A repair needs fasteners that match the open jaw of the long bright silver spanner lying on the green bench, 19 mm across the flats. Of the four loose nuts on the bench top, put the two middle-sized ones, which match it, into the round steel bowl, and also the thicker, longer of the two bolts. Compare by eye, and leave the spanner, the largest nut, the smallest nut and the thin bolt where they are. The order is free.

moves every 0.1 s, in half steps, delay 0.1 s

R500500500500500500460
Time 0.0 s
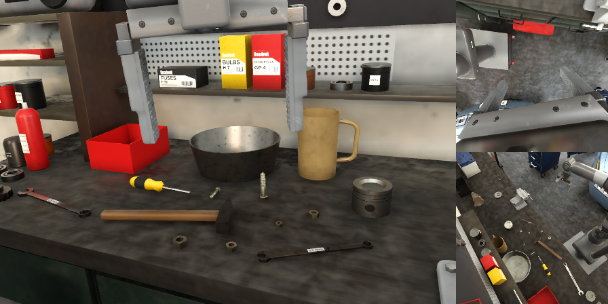C519 R497517324504600506600496497110e395461336

R498508510500502500460
R497522525501506498460
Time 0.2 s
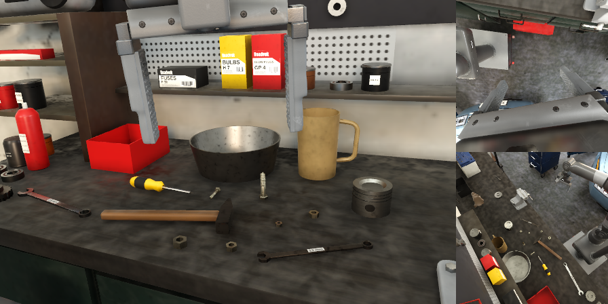C519 R497517325504600506600496497110e395460336

R496542545503512497500
R492560566506518496500
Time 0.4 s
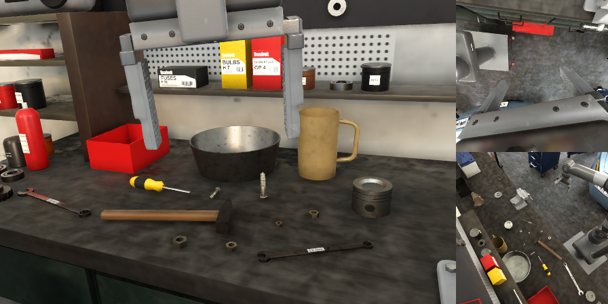C519 R496520328505600506600495494108e394460337

R490570582508524495460
R487572585509530493460
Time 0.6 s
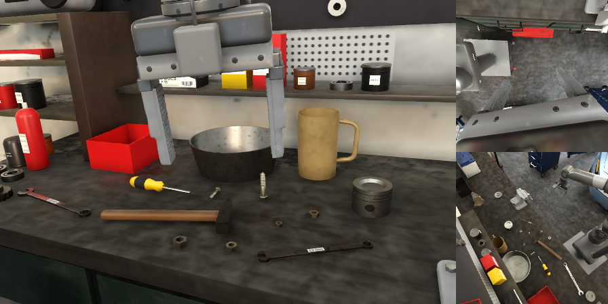C519 R496527335507599508599494487090e392460338

R486572582512534492460
R486568582512534492467
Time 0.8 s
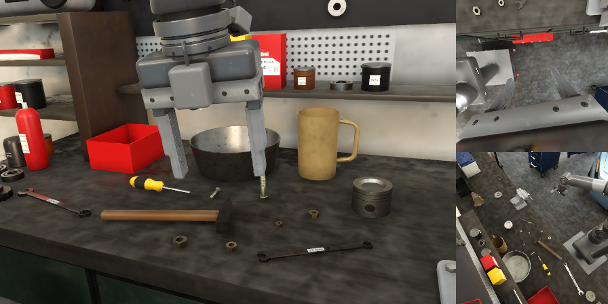C519 R494537347512599511596491472068e388459339

R487566579514534492500
R487566579515534495500
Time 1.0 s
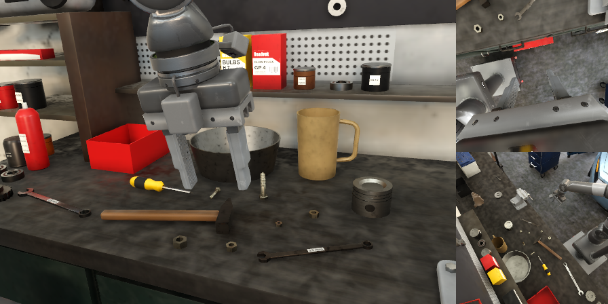C519 R493542353515598513592490463054e387459340

R486566576515534495500
R487568579515534495500
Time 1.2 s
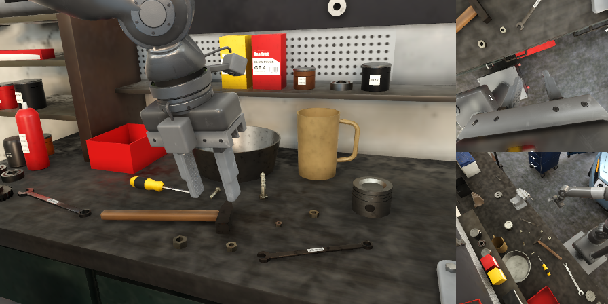C519 R492549361519597516587491451044e386459341

R489570579515534495500
R491572580517532496500
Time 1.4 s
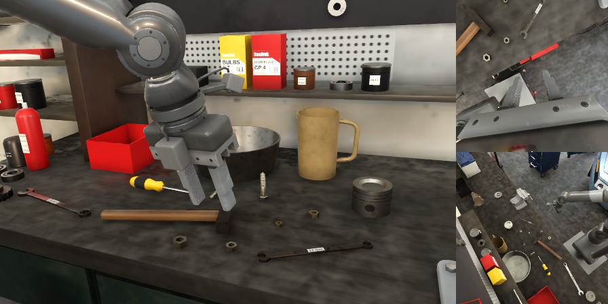C519 R491558372524595519578493437044e388459342

R496574580517530496500
R498576578514528497500
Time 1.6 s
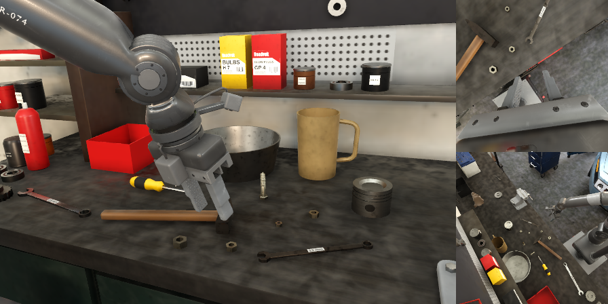C519 R490566380528594522570496429044e391460343

R503580578511522498500
R506580575510516497500
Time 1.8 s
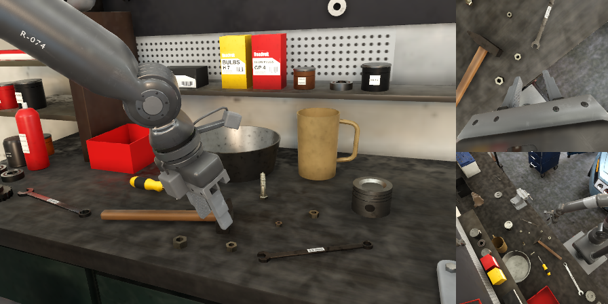C519 R490575388530593523563498423044e397461345

R510572564507510498500
R511560551
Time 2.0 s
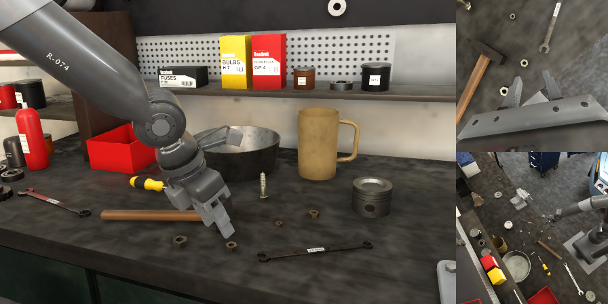C519 R491583396532592524560500420044e404463348

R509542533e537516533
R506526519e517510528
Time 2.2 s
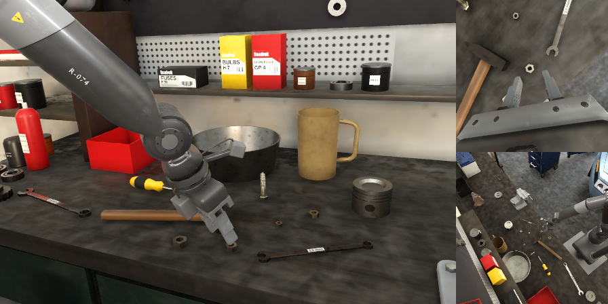C519 R492587399532592524560500420044e407464350

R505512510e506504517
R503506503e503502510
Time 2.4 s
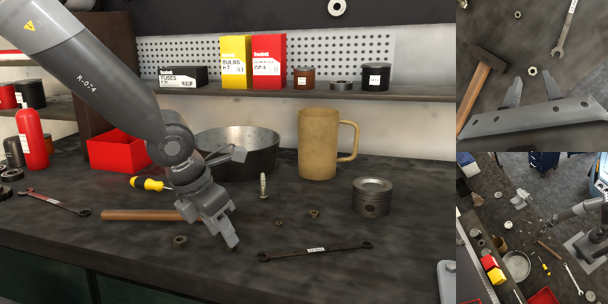C519 R493590401532592524560500420044e410466354

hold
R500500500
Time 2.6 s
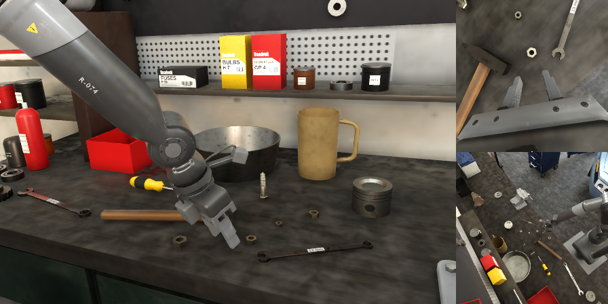C519 R493590401532592524560500420044e410466355

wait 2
R502498501
R511490504
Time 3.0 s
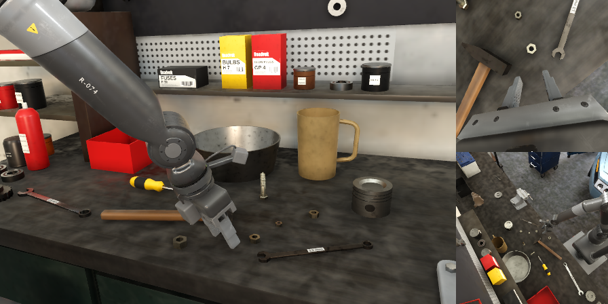C519 R493590401532592524560500420044e410466355

R522484510
R535486520501502498500
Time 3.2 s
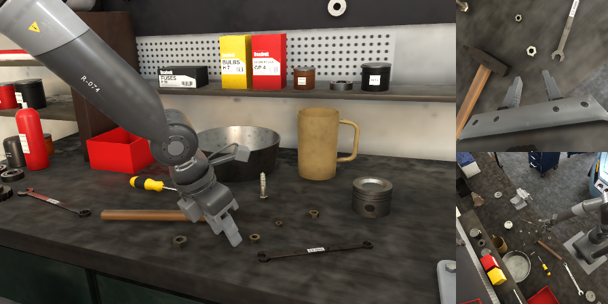C519 R495589401532592524560500420044e410466355

R546494526e521514529
R541506522501502498500
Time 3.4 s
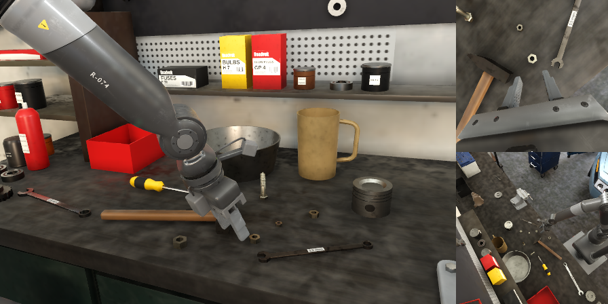C519 R499587404533591524559500420044e411467356

R527510514
R515510506
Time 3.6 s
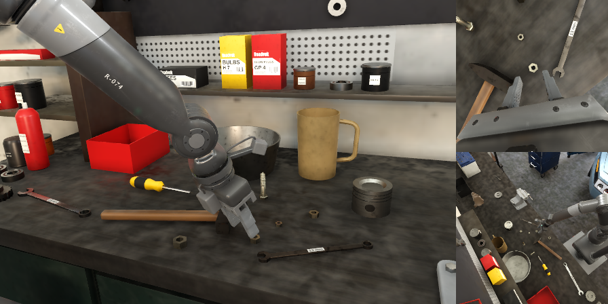C519 R503588406533591524559500419044e414468359

R509506505
R503504503
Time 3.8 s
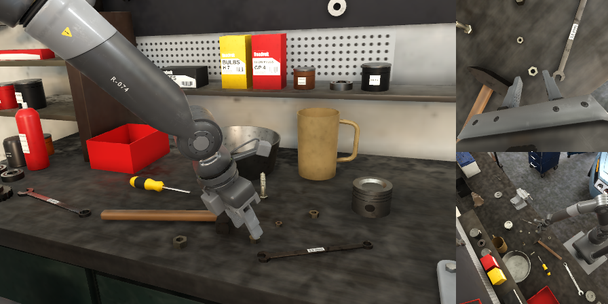C519 R504589407533591524559500419044e416470360

R502502501
hold
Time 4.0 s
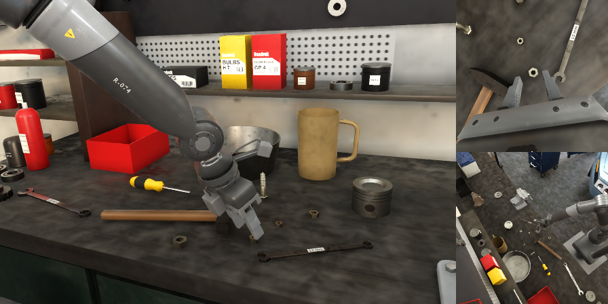C519 R504590407533591524559500419044e416470361

hold
hold
R507506503500502500500
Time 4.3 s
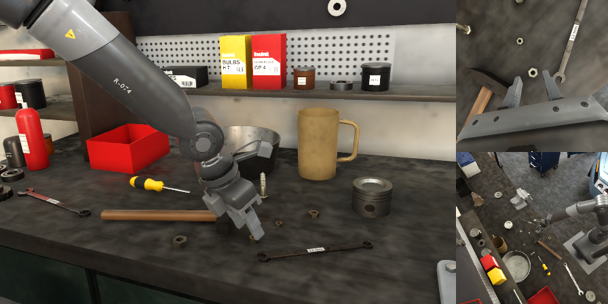C519 R504590407534591524559500419044e416470361

R513514505
R514520508e516512519
